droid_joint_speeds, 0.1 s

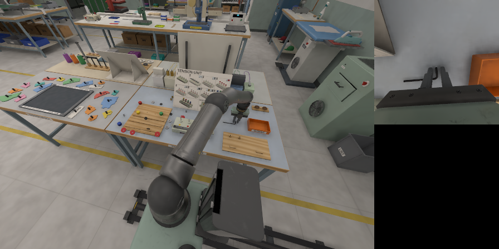R joints 104 70 -24 52 25 62 -36, -244 -636 12, 0 0 -100, -100 -2 0, 19. Torso joints 509. Base. Camera -48 76 737, 16 -62 -77, -97 -25 0

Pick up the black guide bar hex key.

[0.00, 0.00, 0.00, 0.00, 0.00, 0.00, 0.00, 0.89, 0.000, 0.000, 0.000, 0.00]
